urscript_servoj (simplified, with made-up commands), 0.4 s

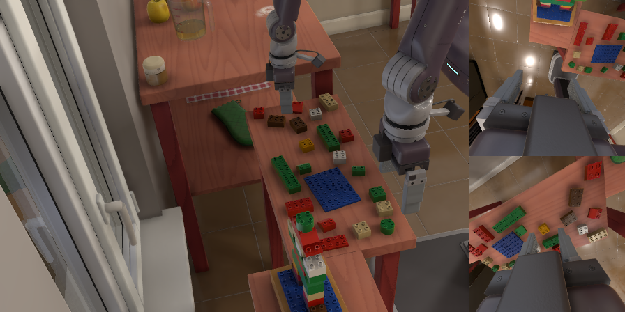R joints 2 47 24 93 2 16 10, 445 -198 902, 0 1 -100, -24 -97 -1, 45. L joints 23 16 21 118 0 26 -23, 352 310 1059, 0 0 -100, 0 -100 0, 94. Torso joints 829. Base. Camera 656 958 1759, -3 -75 -65, -98 15 -12
right: servoj([0.0293, 0.8229, 0.4257, 1.6216, 0.0332, 0.2730, 0.1793])
right: rq_move(133)
left: servoj([0.3958, 0.2750, 0.3633, 2.0527, 0.0035, 0.4507, -0.3990])
left: rq_move(0)
set_torso([0.829])
set_base([0.000, 0.000, 0.0000])

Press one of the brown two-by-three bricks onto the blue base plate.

right: servoj([0.2117, 1.0353, 0.4056, 1.4265, 0.0061, 0.2730, 0.1346])
left: servoj([0.3954, 0.2751, 0.3633, 2.0526, 0.0016, 0.4510, -0.3968])
